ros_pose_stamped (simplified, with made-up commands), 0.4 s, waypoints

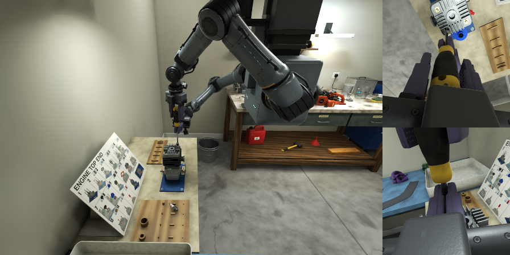R 434 -32 306, 18 98 0, 98 -18 0, 6. L 435 -30 386, 0 0 -100, 81 -59 0, 44. Base. Camera 354 832 772, 1 -89 -46, -100 -1 0
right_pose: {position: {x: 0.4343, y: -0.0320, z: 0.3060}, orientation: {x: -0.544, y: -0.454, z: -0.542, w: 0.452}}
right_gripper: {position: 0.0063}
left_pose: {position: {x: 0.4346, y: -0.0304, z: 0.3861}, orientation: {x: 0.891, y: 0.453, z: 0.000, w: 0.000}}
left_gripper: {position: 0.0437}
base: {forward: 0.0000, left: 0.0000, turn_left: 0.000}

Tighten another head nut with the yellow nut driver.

right_pose: {position: {x: 0.4343, y: -0.0320, z: 0.3062}, orientation: {x: -0.544, y: -0.454, z: -0.542, w: 0.453}}
right_gripper: {position: 0.0040}
left_pose: {position: {x: 0.4345, y: -0.0306, z: 0.3865}, orientation: {x: 0.606, y: 0.796, z: 0.000, w: 0.000}}
base: {forward: 0.0002, left: 0.0000, turn_left: 0.000}
